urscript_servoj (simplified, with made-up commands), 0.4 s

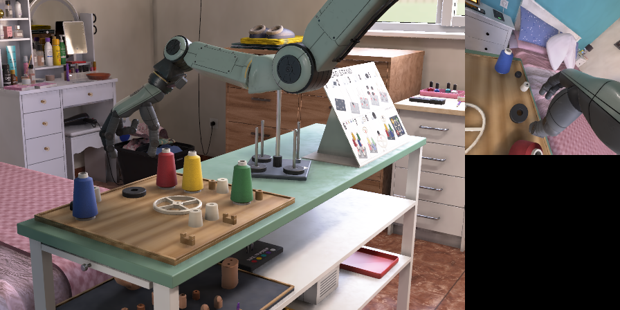R joints 5 34 63 29 -73 -52, 758 52 114, 1 1 -100, 71 70 1, 72, tips 19 11 149, 31 101 150, 8 101 150, -13 48 80. Torso joints 752. Base. Camera -245 1083 464, 55 -80 -25, -82 -57 1
servoj([0.0846, 0.6021, 1.1060, 0.5074, -1.2822, -0.8992])
rq_move(96)
set_thumb([0.019, 0.011, 0.149])
set_index([0.031, 0.101, 0.150])
set_middle([0.008, 0.101, 0.150])
set_ring([-0.013, 0.048, 0.080])
set_torso([0.752])
set_base([0.000, 0.000, 0.0000])

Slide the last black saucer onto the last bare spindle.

servoj([0.0837, 0.5884, 1.1060, 0.5103, -1.2587, -0.9113])
set_thumb([0.019, 0.010, 0.149])
set_ring([-0.013, 0.048, 0.079])
set_base([0.000, 0.000, -0.0003])
